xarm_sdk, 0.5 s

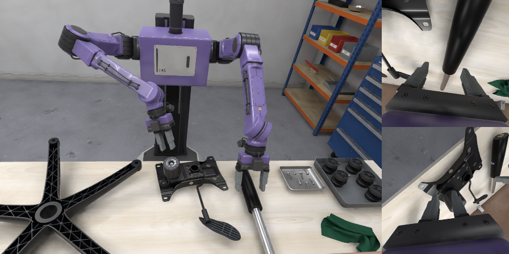R 528 -34 111, 41 30 -86, 28 86 43, 31. L 705 253 81, 41 -2 -91, 0 100 -3, 78. Camera 1212 -45 723, -79 11 -60, 8 99 8
right.set_servo_cartesian([528.4, -34.1, 111.0, 153.2, 15.7, 153.9])
right.set_gripper_position(283)
left.set_servo_cartesian([705.0, 252.8, 81.3, -178.3, 24.0, -179.3])
left.set_gripper_position(709)

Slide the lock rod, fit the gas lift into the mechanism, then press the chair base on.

right.set_servo_cartesian([546.4, -104.3, 129.3, 149.6, 5.9, 131.2])
right.set_gripper_position(410)
left.set_servo_cartesian([708.3, 268.4, 75.7, -179.6, 23.8, -180.1])
